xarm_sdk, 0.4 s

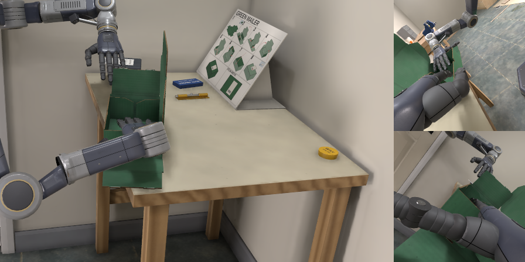R 497 -143 796, 11 44 -89, 9 89 45, 96, tips 122 2 32, 27 144 97, 4 154 102, -17 145 97, -47 124 82. L 521 187 902, -3 -13 -99, 19 97 -13, 41, tips 63 -85 72, 25 -136 105, 5 -146 109, -16 -134 109, -37 -122 87. Base. Camera 99 -1253 1389, 43 81 -40, 90 -43 9
right.set_servo_cartesian([497.4, -143.4, 795.9, 153.2, 3.0, 172.5])
right.set_gripper_position(850)
right.move_thumb(122.2, 1.5, 31.7)
right.move_index(26.7, 143.6, 96.9)
right.move_middle(4.3, 153.6, 102.0)
right.move_ring(-17.5, 144.9, 97.3)
right.move_little(-47.2, 124.5, 81.6)
left.set_servo_cartesian([521.1, 186.8, 902.0, -172.3, -0.2, 169.0])
left.set_gripper_position(364)
left.move_thumb(62.6, -84.6, 72.1)
left.move_index(25.2, -135.6, 105.2)
left.move_middle(4.8, -145.9, 109.5)
left.move_ring(-15.7, -134.1, 109.1)
left.move_little(-37.3, -122.0, 86.8)
base.move(0.0, 0.0, 0.0)

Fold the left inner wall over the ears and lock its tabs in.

right.set_servo_cartesian([495.2, -142.5, 786.0, 153.2, 3.5, 172.7])
right.move_thumb(122.1, 0.3, 31.0)
right.move_index(26.5, 143.4, 97.2)
right.move_middle(4.4, 152.8, 102.7)
right.move_ring(-17.6, 144.7, 97.9)
right.move_little(-32.5, 121.3, 87.2)
left.set_servo_cartesian([531.0, 141.5, 915.1, -170.9, -0.1, 166.4])
left.set_gripper_position(551)
left.move_thumb(39.4, -17.9, 122.6)
left.move_index(21.7, -95.8, 123.9)
left.move_middle(3.7, -94.7, 125.6)
left.move_ring(-11.9, -102.5, 121.6)
left.move_little(-30.2, -101.6, 103.9)
